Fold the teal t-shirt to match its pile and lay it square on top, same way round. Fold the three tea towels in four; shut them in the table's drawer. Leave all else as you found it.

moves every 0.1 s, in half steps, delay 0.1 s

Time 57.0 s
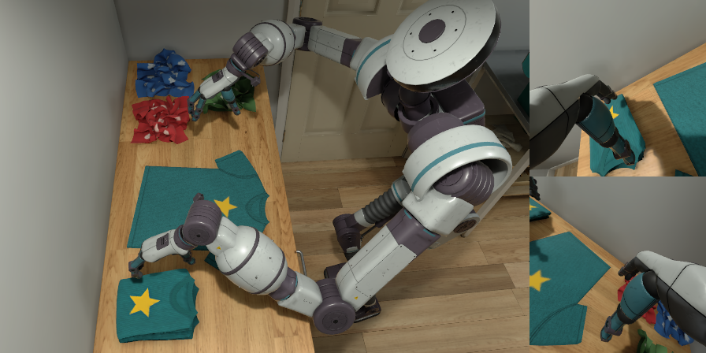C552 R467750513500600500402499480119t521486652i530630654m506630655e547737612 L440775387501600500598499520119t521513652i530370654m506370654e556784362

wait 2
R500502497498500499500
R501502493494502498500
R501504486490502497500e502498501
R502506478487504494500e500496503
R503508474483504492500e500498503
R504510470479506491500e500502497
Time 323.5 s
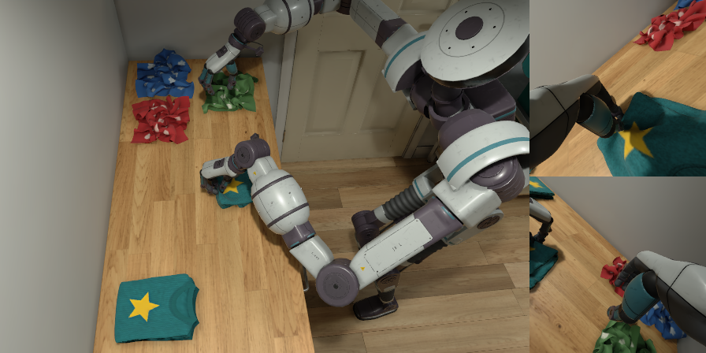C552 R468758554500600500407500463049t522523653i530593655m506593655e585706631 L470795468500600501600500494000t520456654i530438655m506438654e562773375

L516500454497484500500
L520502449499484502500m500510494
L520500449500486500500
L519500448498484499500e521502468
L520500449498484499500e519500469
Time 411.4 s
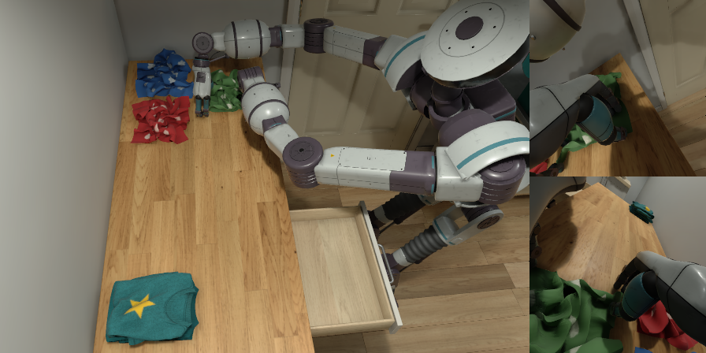C552 R451798569500600500489500401032t521532653i530585655m506585654e558737610 L496799580500600500517500402038t521471654i530413655m506413655e536732447

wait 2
Li500501500
hold
R500502500i500499499 L500502500
R500504500 L500504500
R500506500 L500506500
Lt500499500
Rt500499501i500501501 Li501500500m499500500
hold
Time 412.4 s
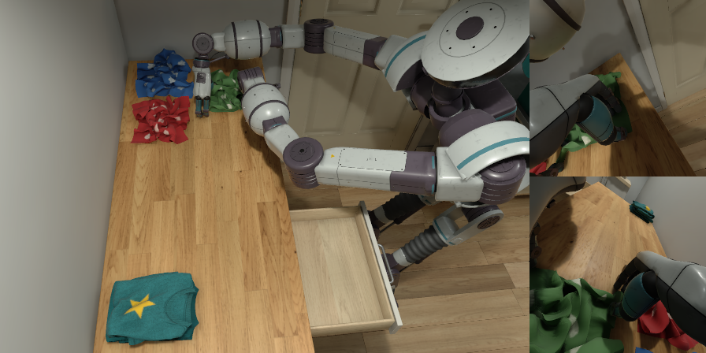C552 R451799569500600501489501401032t521532653i530584654m506585654e558738610 L496800580500600500517500402037t521471654i530414655m506413655e536733447

hold
Lt500499499m500500499
Rt501499500
Rt500504500i500496500m500497500 Lt500495500i500504500m500504500
R499508502t500506500i500494500m500495500 L500506500i499505500
Lm500504500
Rt500507500i500494500m500495500 L498508499t500495500i500505500m500505500
R498506499t500507499i500494500m500495500 Lt501495500i500505500m500505500
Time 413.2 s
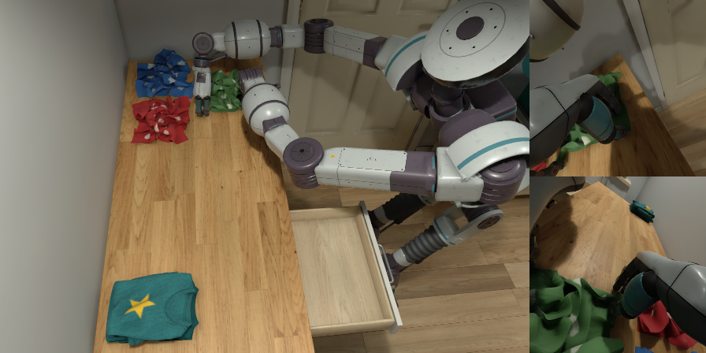C552 R451799569500600501489501401024t521535654i530579655m506580654e558737610 L497800580500600501517500402030t521467653i530418655m505417654e536733447

Rt501507499i500494500m500495500 Lt501494500i500505500m500505500
R500508500t501507500i500494500m500495500 Lt500494500i500506500m500505500
Ri500493500m500495500 L499506502t500493499i500506500m500505500
Rt500505500i500493499m500495500 Lt500493499i500506500m500505500
Rt500506499i500492499m500495500 L499508502t500494500i500506500m500505500
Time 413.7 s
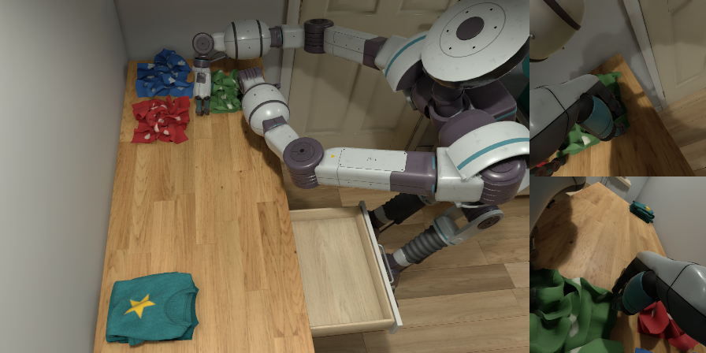C552 R451799569500600501489501401009t521543654i530571655m506573655e558737610 L497800579501600500517500402016t521462654i530425655m505425654e536733447

Rt500507499i500493499m500495500 Lt500496500i500506500m500505500
R498508499i500494500m500495500 Lt500496500i500506500m500505500
Rt501501500i500494499m500494500 Lt500494500i500506500m500505500
Ri500498499m500494499 Li500507499m500505500
Rt501505499i500496499m500498499 Lt500494500i500504499m500506500
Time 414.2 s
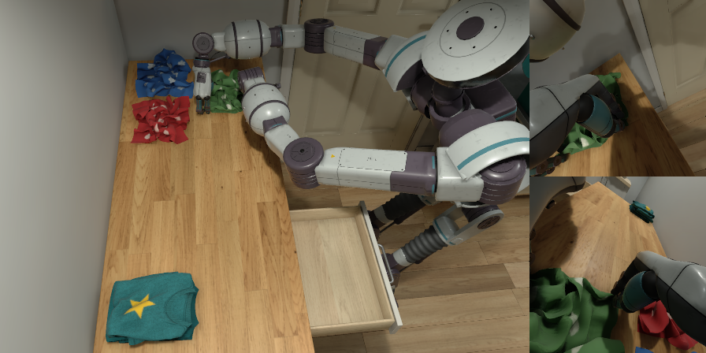C552 R451799569500600501489501401001t521545654i530565656m506567655e559737610 L497800580500600501517501402001t521455654i530433655m505433655e536733447

R499508502t502519495i499488496m500495497 Lt500497499i500502499m500506499
Rt504532488i499481492m501491495 Lt501483495i499513496m501506497
Rt505540482i498474488m501487493 Lt503470488i499522491m501510494
Rt505540482 L498508499t505460482i498528487m502513493
Li500527488
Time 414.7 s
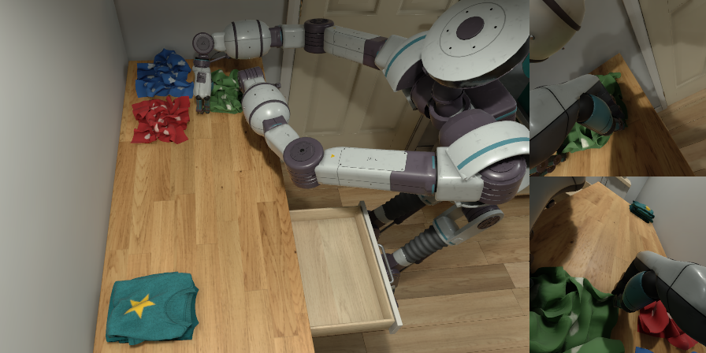C552 R451799569500600501489501401000t520546654i528564655m506565655e559737610 L497800580500600500517500401000t521455655i528436655m505436655e536733447

Lt506459482
L497506500
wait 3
L498508499
hold
hold
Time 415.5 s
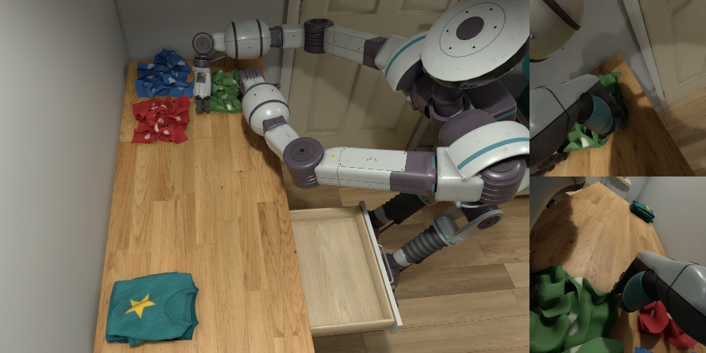C552 R451799569500600501489501401000t521546654i531563655m505563654e558737610 L497800580500600500517500402000t521454654i531437655m507437655e536733447

R500510500
hold
R500508500
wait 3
L497506500
hold
hold
R497488495 L501486496500498500500
R495468491 L503464490499496502500
R492450488497500500500 L504448485499496502500
R494448488 L505444484500496500500
R491454480 L508452478500496500500e485472467
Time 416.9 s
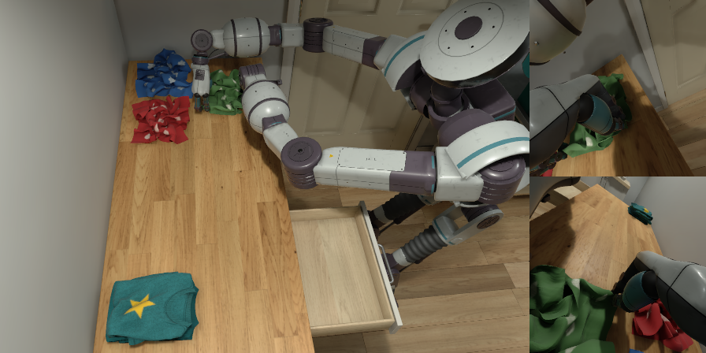C552 R450793568500600500489500401000t521546654i531563655m505563654e558736610 L497794578500600500519500402000t521454654i531437655m507437655e534729444

R486462473 L507462472500496500500e484472462
R479466468 L507468469500496500500
R479466468 L507466469500496500500
R481464469 L509466469500496500500
R482464468 L511466470500496497500
